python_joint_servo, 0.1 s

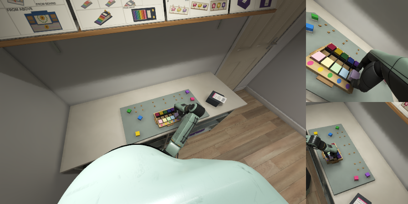R joints 66 15 103 30 -95 -48, 394 -420 85, 0 -1 -100, 99 -15 0, 14, tips 19 33 148, 21 79 150, 8 54 76, -13 52 68. Torso joints 654. Base. Camera 96 -35 826, 54 -28 -79, -46 -89 0
arm.servo_j([1.146, 0.263, 1.804, 0.531, -1.661, -0.841])
arm.gripper.move(0.014)
arm.move_thumb(0.019, 0.033, 0.148)
arm.move_index(0.021, 0.079, 0.150)
arm.move_middle(0.008, 0.054, 0.076)
arm.move_ring(-0.013, 0.052, 0.068)
torso.move(0.654)
base.move(0.000, 0.000, 0.000)

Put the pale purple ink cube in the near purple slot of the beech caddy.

arm.servo_j([1.145, 0.260, 1.803, 0.527, -1.653, -0.836])
arm.gripper.move(0.000)
arm.move_thumb(0.021, 0.046, 0.146)
arm.move_index(0.022, 0.066, 0.147)
arm.move_middle(0.008, 0.053, 0.077)
